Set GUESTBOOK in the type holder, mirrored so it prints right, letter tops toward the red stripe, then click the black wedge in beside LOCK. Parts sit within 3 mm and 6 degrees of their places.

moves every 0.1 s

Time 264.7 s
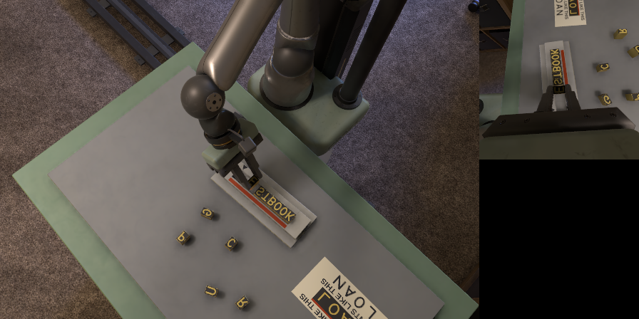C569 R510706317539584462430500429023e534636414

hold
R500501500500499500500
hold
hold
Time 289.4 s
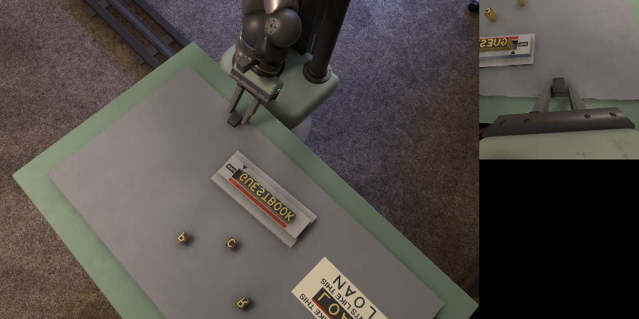C569 R501719362459578452424500565034e518644475

hold
hold
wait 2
R500495500501500500500
R500486500
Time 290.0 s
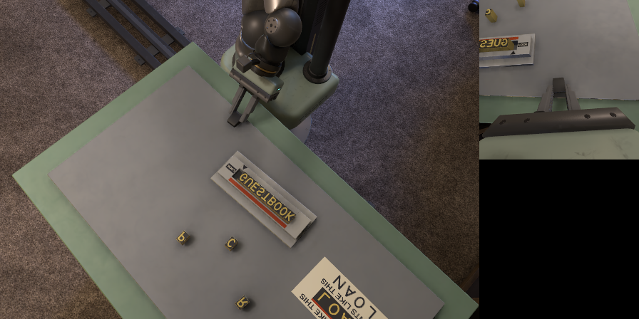C569 R501718362459578452424500565023e517644475

R500478496502504497500
R500472492506509494500
R500473487511515489500
R500479484513520485500
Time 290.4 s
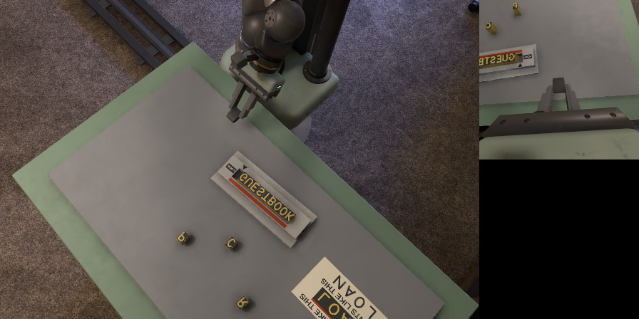C569 R501708360461583461431501572023e517641468

R500486481513523482500
R500490481512523481500
R500494481510523480500
R500497482508523479500
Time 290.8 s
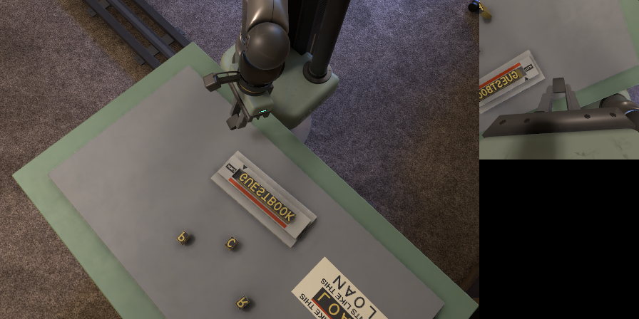C569 R501702350482598493464500593023e517636445

R500498482506523478500
R500499481504523477500
R500500481502523477500
R500500481500524477500
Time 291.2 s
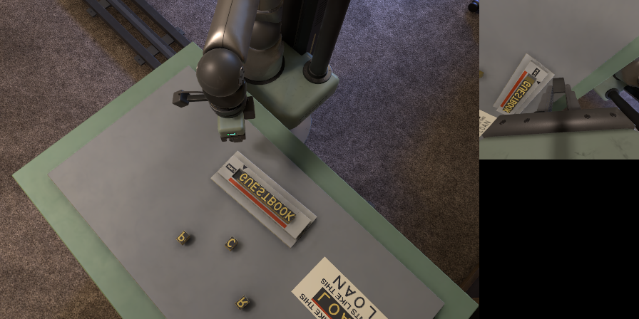C569 R501701342516599500499500600023e515636429

R500501482497523477500
R500501482495523477500
R500502482493523478500
R501503481491524479500
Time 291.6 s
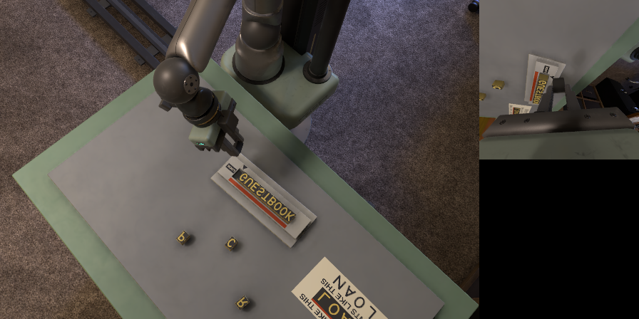C569 R501702334546587483534500594023e513637425

R501504482490523480500
R500504484490520482500
R500507486491517486500
R500509490492513491500
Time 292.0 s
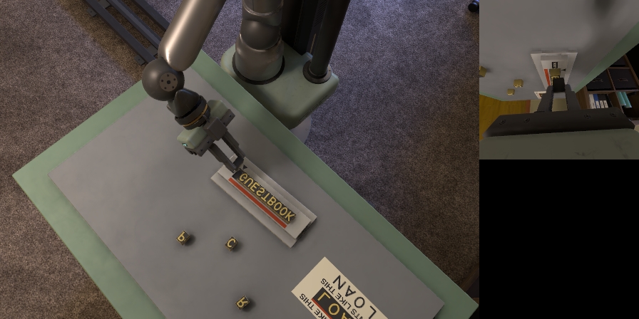C569 R501703327558570458560499580023e512637427

R500508495495508495500
R500504498498503498500
hold
R500500500
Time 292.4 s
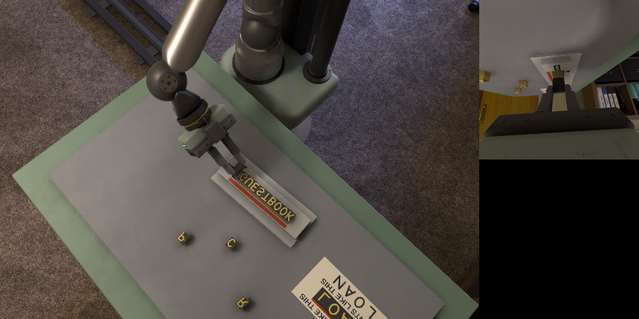C569 R502706325557563448567500574023e512637428

hold
R500503500
R500509500
R500512500499500499500
R500512500
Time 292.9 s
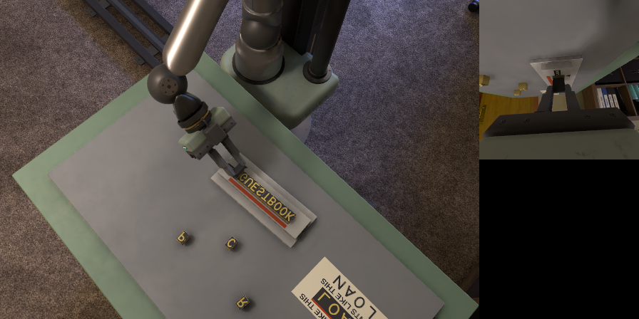C569 R502709325557563448567500574023e512637426

R500512500500500500500
R500510500
R500508500
R500510500
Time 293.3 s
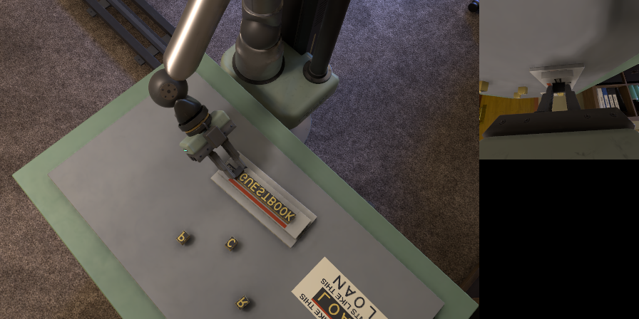C569 R502712325558562447567500574023e511637425

R500511500
R500512500
R500513500
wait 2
R501515500
R501516500
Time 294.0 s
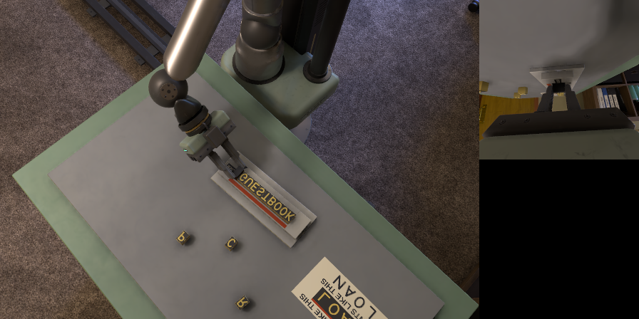C569 R502713325558562447567501574023e511637424

hold
R500517500
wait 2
R501512500
R501508500
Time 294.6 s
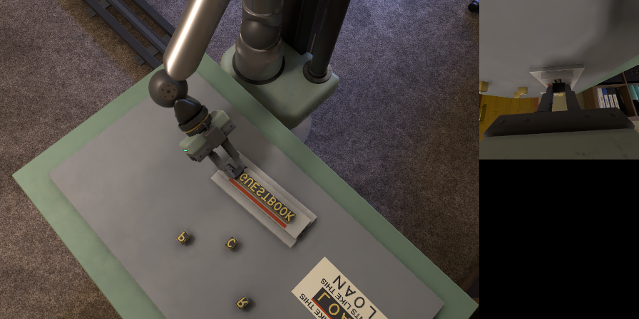C569 R502713325558561447567501574023e511637424

R500504500
R500502500
R500500500
R500499500
hold
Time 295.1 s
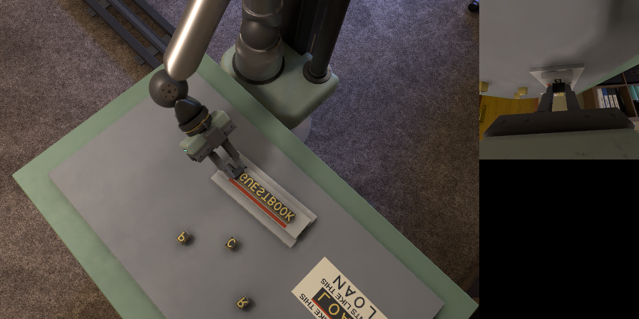C569 R502713325558562447567500574023e511637425

hold
hold
R500500500
hold
hold
R500500500501500500533
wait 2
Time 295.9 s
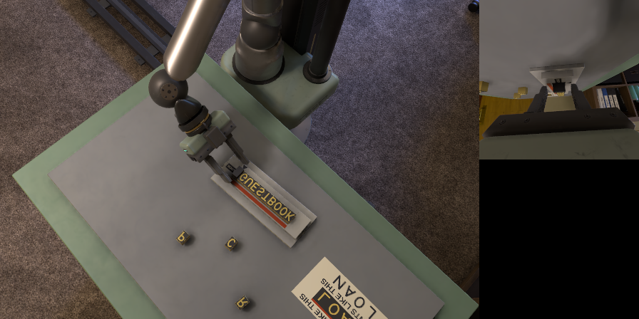C569 R502713325558563447567500574056e511637425

hold
hold
hold
R500496500
R500488501
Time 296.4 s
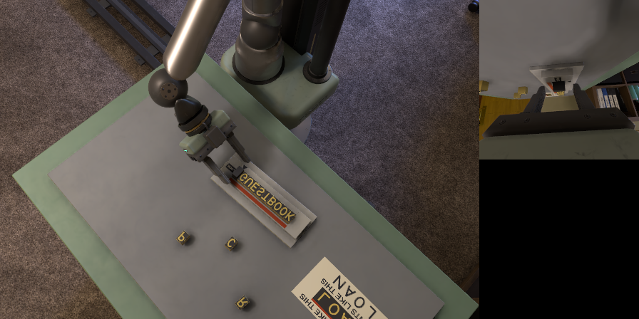C569 R502712325558563448567500574056e511637425

R499479503501500501500
R497471505502500503500
R495464509503500504500
R493461515506500506500
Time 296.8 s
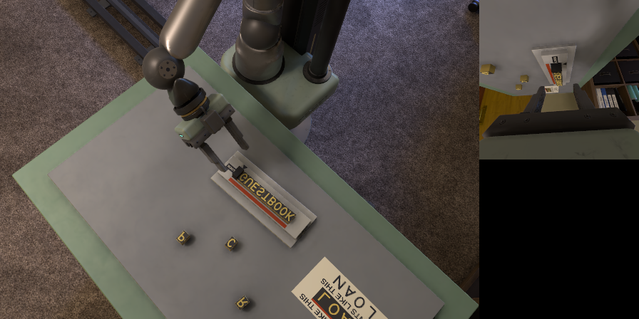C569 R500699327555566450567500574056e513636431

R490464519508500508500
R488468521508500509500
R489475519508500509500
R492483515507500507500
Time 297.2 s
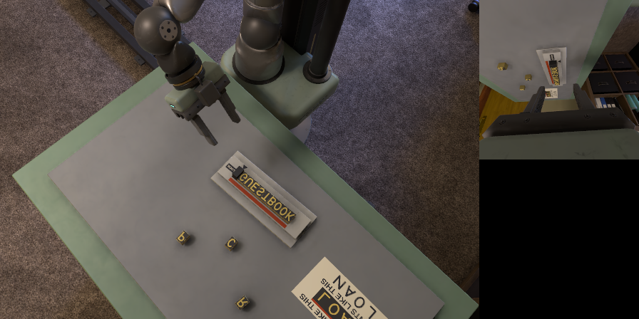C569 R495684337544580459568500574056e515636438

R494490509504499504500
R497496504501499502500
R500500501
hold
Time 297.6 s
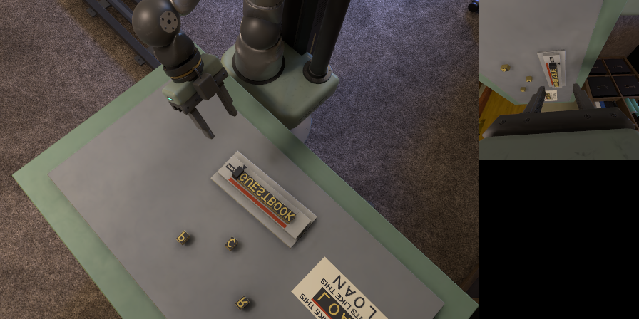C569 R494683339542582461567500574056e516636439

hold
hold
hold
hold
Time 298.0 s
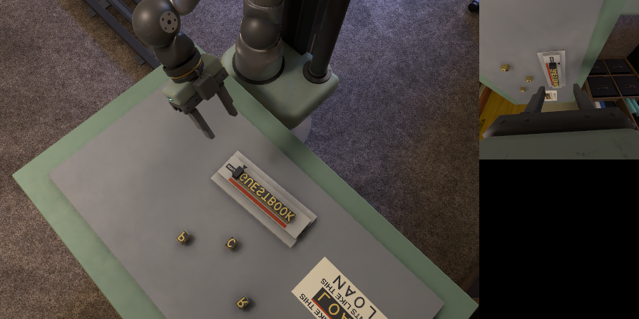C569 R494683339543582461567500574056e516636439

hold
hold
hold
hold
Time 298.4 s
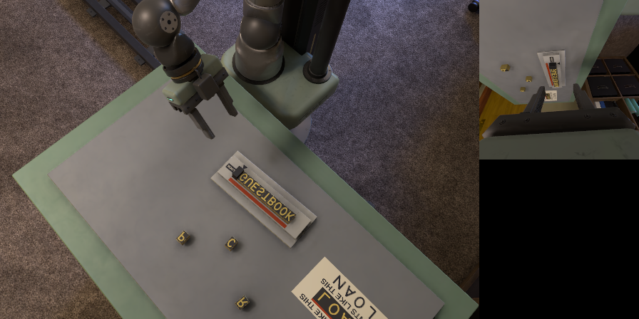C569 R494683339543582461567500574056e516636439

done
